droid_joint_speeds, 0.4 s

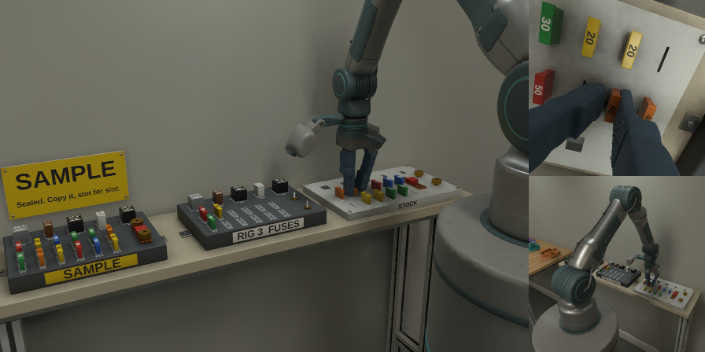R joints 15 47 104 0 29 -4, 554 -142 14, 0 0 -100, 19 98 0, 13. Torso joints 264. Base. Camera -322 745 489, 76 -56 -34, -59 -80 -2

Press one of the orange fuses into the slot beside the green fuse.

[0.00, 0.00, 0.00, 0.00, 0.01, 0.00, 1.00, 0.000, 0.000, 0.000, 0.000]
